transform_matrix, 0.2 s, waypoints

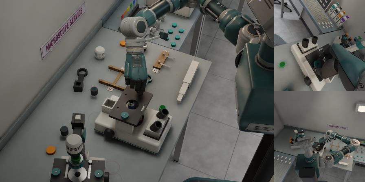R 416 -102 153, -1 1 -100, -21 98 1, 9, tips 16 30 124, 16 63 125, 7 46 63, -10 43 56, -22 42 51. Base. Camera 385 862 1186, 3 -68 -73, -99 -9 5
matrix: -0.978 -0.209 -0.012 0.416 -0.209 0.978 0.011 -0.102 0.009 0.013 -1.000 0.153; gripper: 0.009; thumb: 0.016 0.030 0.124; index: 0.016 0.063 0.125; middle: 0.007 0.046 0.063; ring: -0.010 0.043 0.056; little: -0.022 0.042 0.051
base: 0.000 0.000 0.000

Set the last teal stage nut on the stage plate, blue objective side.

matrix: -0.978 -0.208 -0.013 0.416 -0.208 0.978 0.006 -0.103 0.011 0.009 -1.000 0.153; gripper: 0.015; thumb: 0.009 0.026 0.124; index: 0.023 0.066 0.125; middle: 0.007 0.046 0.065; ring: -0.010 0.042 0.058; little: -0.022 0.041 0.053
base: 0.000 0.000 -0.001
